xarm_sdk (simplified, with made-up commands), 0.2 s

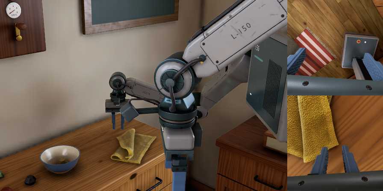R 587 -461 64, 0 7 -100, 100 6 0, 26. L 450 378 352, 0 0 -100, 0 -100 0, 110. Camera 533 936 730, -4 -94 -35, -100 4 1
right.set_servo_cartesian([586.6, -461.3, 63.7, 179.7, -3.9, 93.3])
right.set_gripper_position(200)
left.set_servo_cartesian([450.2, 378.3, 351.6, -180.0, 0.1, 0.0])
left.set_gripper_position(850)

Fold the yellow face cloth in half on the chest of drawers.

right.set_servo_cartesian([583.7, -461.1, 56.9, 179.6, -1.9, 97.4])
left.set_servo_cartesian([450.6, 378.5, 351.3, -180.0, 0.0, 0.0])
